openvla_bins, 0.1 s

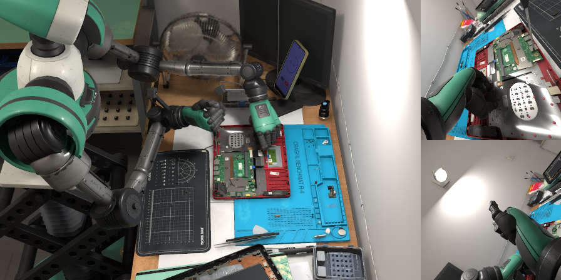R 50 -113 1618, 85 -53 -3, 31 54 -79, 0, tips 54 100 77, 23 46 56, 5 44 53, -12 42 46, -29 40 44. L 145 18 1787, 7 74 67, -29 -63 72, 1, tips 18 -35 107, 18 -59 108, 6 -43 74, -10 -40 66, -22 -39 60. Base. Camera 1246, -6 -73 -68

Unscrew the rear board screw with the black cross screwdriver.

129 130 126 129 140 141 0 128 128 128 128 128 128 128 128 128 128 128 128 128 128 128 128 128 128 128 128 128 2 128 128 128 128 128 128 128 128 128 128 128 128 128 128 128 128 128 128
